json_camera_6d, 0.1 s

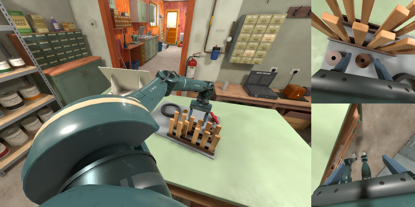R 390 298 115, 0 81 58, 46 52 -72, 110. L 237 107 664, -20 96 21, -89 -27 38, 69. Base. Head 63 35. Camera 1388, 0 -81 -58
{"right": {"position": [0.390, 0.298, 0.115], "rotation": [0.889, -0.266, 0.374, 0.459, 0.515, -0.724], "gripper": 0.110}, "left": {"position": [0.237, 0.107, 0.664], "rotation": [-0.418, 0.110, -0.902, -0.886, -0.271, 0.377], "gripper": 0.069}, "base": [0.000, 0.000, 0.000], "head": [1.095, 0.618]}

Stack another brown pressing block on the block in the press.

{"right": {"position": [0.389, 0.298, 0.114], "rotation": [0.889, -0.266, 0.374, 0.459, 0.515, -0.724], "gripper": 0.110}, "left": {"position": [0.236, 0.110, 0.667], "rotation": [-0.417, 0.110, -0.902, -0.886, -0.271, 0.377], "gripper": 0.058}, "base": [0.000, 0.000, 0.000], "head": [1.094, 0.618]}
